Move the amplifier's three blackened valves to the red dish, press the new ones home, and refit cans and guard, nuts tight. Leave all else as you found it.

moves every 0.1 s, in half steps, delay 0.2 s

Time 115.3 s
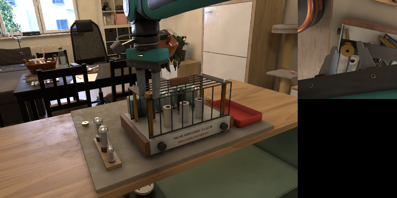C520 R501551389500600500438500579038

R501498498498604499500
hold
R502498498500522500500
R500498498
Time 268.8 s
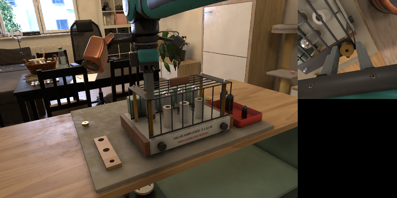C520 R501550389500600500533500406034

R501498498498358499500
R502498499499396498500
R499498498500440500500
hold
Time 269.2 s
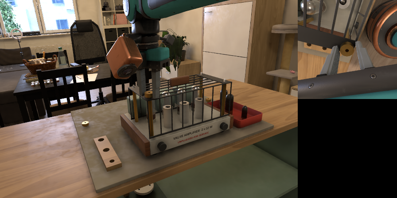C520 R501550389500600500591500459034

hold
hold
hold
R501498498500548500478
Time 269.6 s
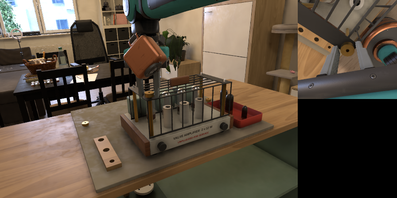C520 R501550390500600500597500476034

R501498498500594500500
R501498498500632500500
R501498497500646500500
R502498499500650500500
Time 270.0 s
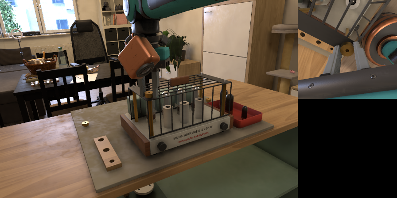C520 R501550389500600500586500450026

R501498499500652500500
R501498498500652500500
R501498498500650500500
R502498498500650500500
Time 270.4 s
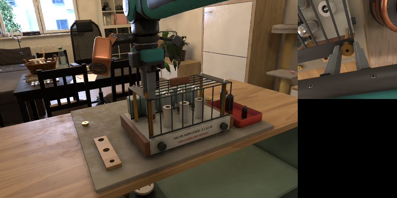C520 R501550390500600500521500402026

R502498498500650500500
R501498497500652500500
R501498497500652500500
R502498496500652500500
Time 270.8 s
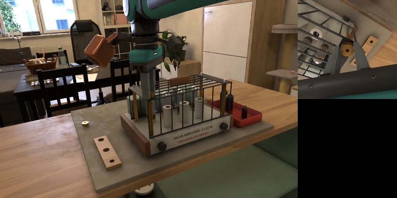C520 R501550390500600500442500418026

R501498496500650500500
R502498496500650500500
R501498496500650500500
R500498496500652500500
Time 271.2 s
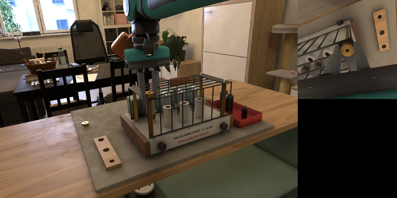C520 R501551390500600500401500488026

R501498496500652500500
R500498496500652500500
R500498497500650500500
R500498497500650500500
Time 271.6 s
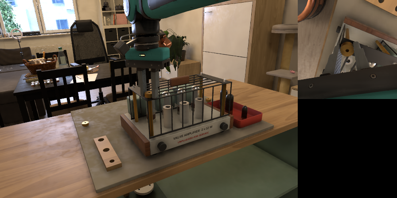C520 R501551390500600500425500566026

R499498497500650500500
R499498497500652500500
R500498498500652500500
R500498498500652500500
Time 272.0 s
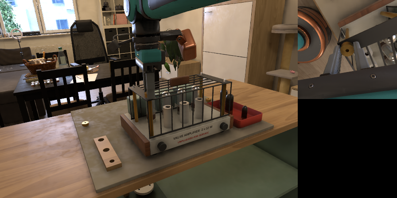C520 R501551390500600500498500600026

R499498498500644500500
R501498497500604500500
R500498497500558500500
hold
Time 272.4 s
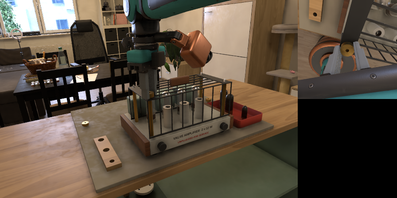C520 R501551390500600500572500569026

hold
R500498497500502500500
hold
hold
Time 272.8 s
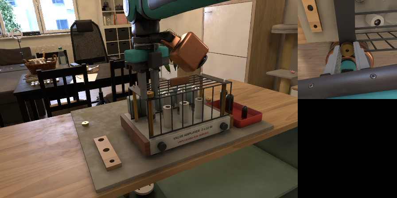C520 R501551389500600500582500557026

R499498497500454500510
R501498498500408500508
R500498497500368500500
R500498497500354500500
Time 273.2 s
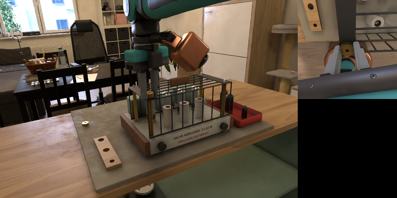C520 R501551390500600500571500571026

R501498497500350500500
R501496497500350500500
R502496498500348500500
R500496498502348500500
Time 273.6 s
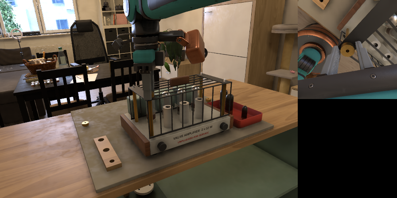C520 R501551389500600500497500600034

R500498498502348500500
R501498498502350501500
R501498498502350501500
R500498497500350500500
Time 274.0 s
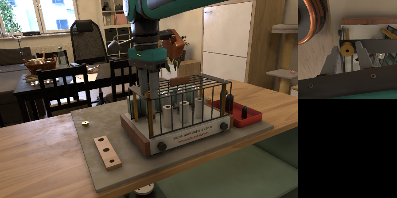C520 R501551390500600500424500565034

R501498497500348500500
R501498498500348500500
R502498498500348502500
R500498498500350502500
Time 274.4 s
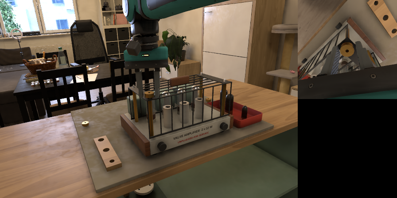C520 R501551390501600500401501487034

R501496498499350502500
R501496498499350502500
R501498499500350500500
R501498497500348500500
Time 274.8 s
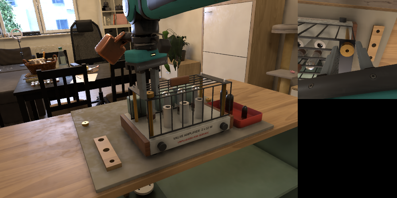C520 R501551390500600500443500418034

R501498497500348500500
R500498498498348500500
R500498498498350500500
R500498498498350500500
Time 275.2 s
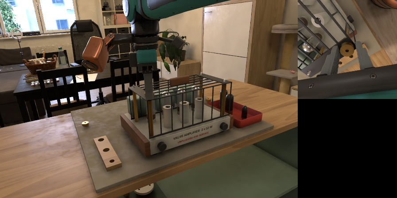C520 R501551389500600500523500403034

R501498498500350500500
R501498498500356500500
R500498497500396500500
R501498497500440500500
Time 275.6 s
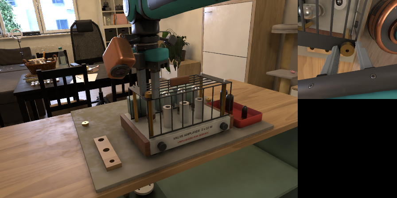C520 R501551390500600500587500451034

hold
hold
hold
hold
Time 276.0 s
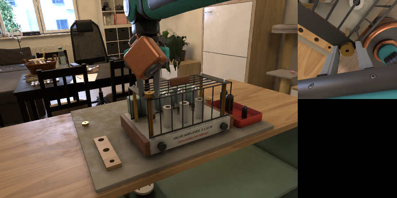C520 R501551390500600500597500476034

R500496498500546500478
R500496498500590500500
R499498498500628500500
R501498497500642500500
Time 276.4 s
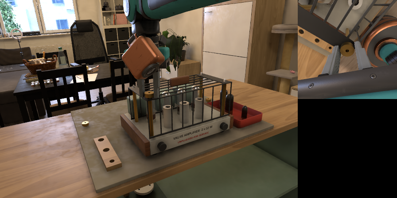C520 R501551390500600500591500459025

R500498497500646500500
R501498499500646500500
R501498498500646500500
R501498498500646500500
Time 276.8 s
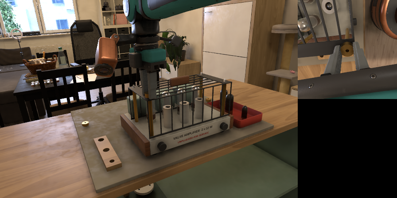C520 R501551390500600500535500406024

R500498498500646500500
R502498498500646500500
R501498498500646500500
R501498497500646500500
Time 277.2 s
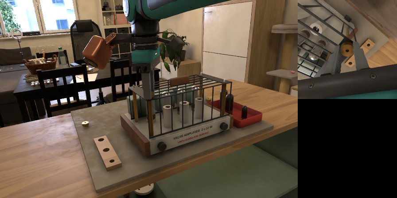C520 R501551390500600500456500410024

R500498497500646500500
R500498497500646500500
R499498497500646500500
R501498496500646500500
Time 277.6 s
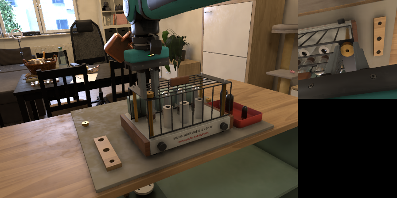C520 R501551390500600500405500470024

R500498496500646500500
R500498498500646500500
R501498498500646500500
R501498497500640500500
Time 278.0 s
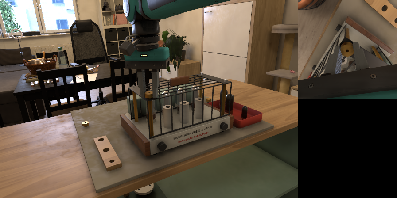C520 R501551390500600500412500548024

R500498497500602500500
R500498497500558500500
hold
R499498497500508500500
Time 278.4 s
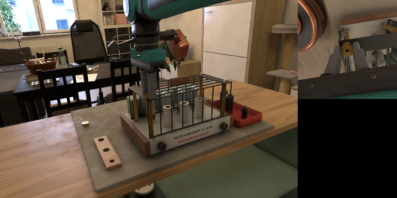C520 R501551390500600500456500590024

hold
hold
hold
R499498497500536500500
R499498497500570500500
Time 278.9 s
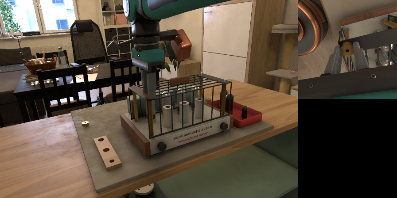C520 R501551390500600500459500591024

R501498498500600500500
R501498498500612500500
R500498498500616500500
R500498498500612500500
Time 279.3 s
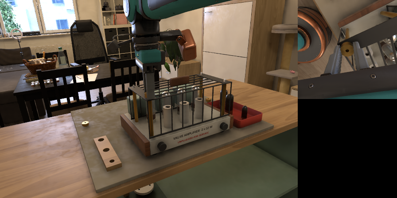C520 R501551390500600500493500600024

R500498498500582500500
R501498497500548500500
hold
hold
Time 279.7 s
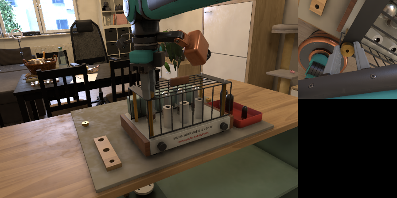C520 R501551390500600500545500589026

hold
hold
R501498497500502500512
hold
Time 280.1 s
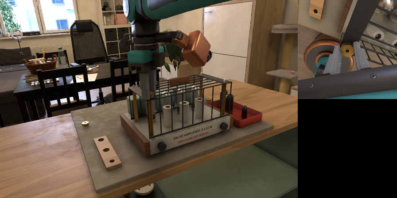C520 R501551390500600500549500587026

hold
hold
R501484497500496500500
R499458498500490500500
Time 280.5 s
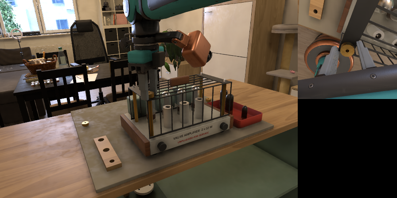C520 R501551390500600500550500586038

R485442511500482500500
R459438530500472500500
R430460552500464500500
R411492569500460500500
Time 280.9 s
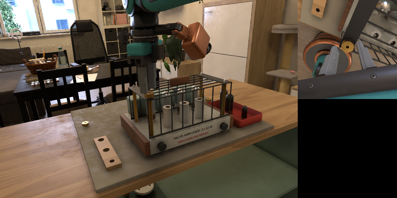C520 R499544391500600500543500590038

R400522578500460500500
R398542578500458500500
R397550577501458502500
R398552576500458502500
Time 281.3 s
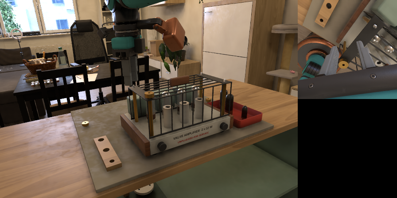C520 R485545403501600500522500598038

R399552577500460502500
R397552579500460502500
R397552579502460500500
R397552577502458500500
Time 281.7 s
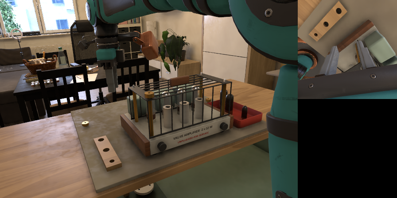C520 R468553415500600499499501600038

R399554577502458500500
R400556576502458502500
R402562575500458502500
R406570571500460502500
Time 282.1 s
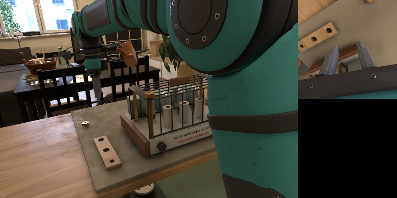C520 R452562428501600500476500597038

R415580564499460502500
R426592554502460501500
R445592541502458501500
R465584525502458501500
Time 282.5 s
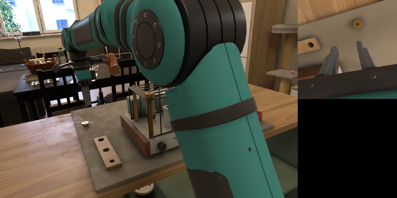C520 R438575439500600499455501589038

R483562513502466501500
R493536503502478501500
hold
hold
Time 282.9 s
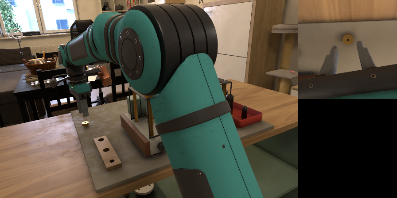C520 R433586443500600500438501578038

hold
hold
R500510497500490500500
R500522497500478500500
R500534497500470500500
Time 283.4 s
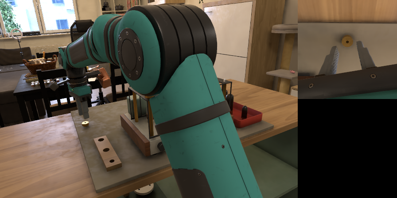C520 R433587443500600500437500577038

R500536497500466500500
R500532497500466500500
R500526497501466501500
R500522497501476502500
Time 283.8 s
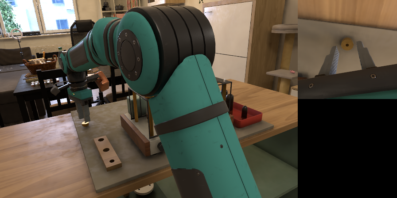C520 R433593443500600500425501566038

R502518496
hold
hold
R500498500500500500500
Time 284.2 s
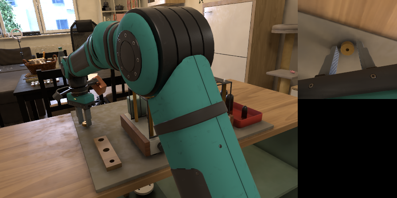C520 R433597443500600500417500556038

hold
hold
R501498497
R501496497500500500462
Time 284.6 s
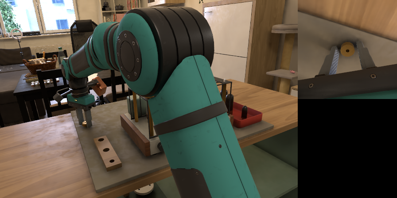C520 R433597443500600500417500556038

hold
hold
hold
R502486496500494500500
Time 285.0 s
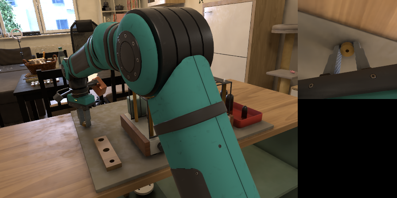C520 R433597443500600500417500556026

R504464495500486500500
R517436489500474500500
R536412482500464500500
R559398470500458500500
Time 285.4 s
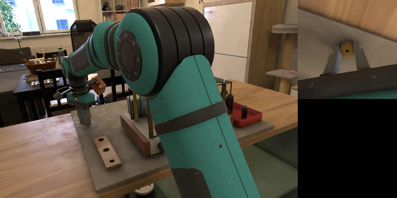C520 R434593443500600500414500551026

R577392462500456500500
R588392456500454500500
R593394452500454500500
R596396451500454500500
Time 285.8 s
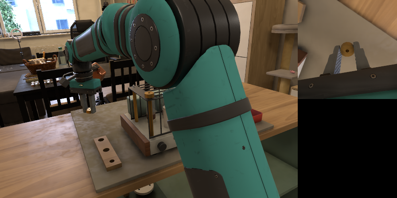C520 R444577438500600500404500529026

R595394451500454500500
R595394451500454500500
R595394452500454500500
R596396452500454500500
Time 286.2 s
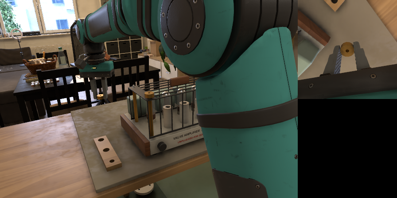C520 R460561430500600500400500504026

R595396452500454500500
R597400450500454498500
R599408449500454498500
R590438454500456498500
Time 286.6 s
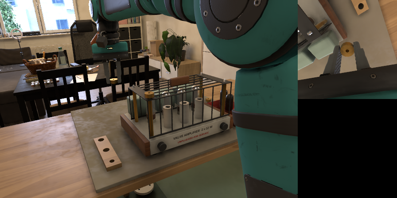C520 R475545423499600500402499478026

R571480464500456500500
R545508476500440500500
R523516486500410500500
R511508492500384500500
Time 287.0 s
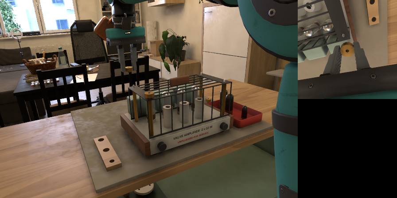C520 R487539417500600500411500454026

R503500495500368500500
R500498497500362500500
R501498497500360500500
R501498497500360500500
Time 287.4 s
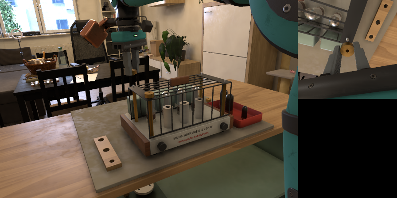C520 R488540417500600500460500408026

R502496498500360500500
R500496498498360500500
R500496498498360500500
R499498497498360499500
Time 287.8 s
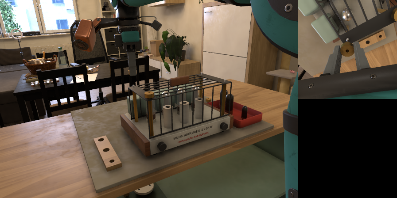C520 R488540417500600500535500406026

R499498497500360500500
R500498497501360499500
R500496497502360499500
R501496497502382499500
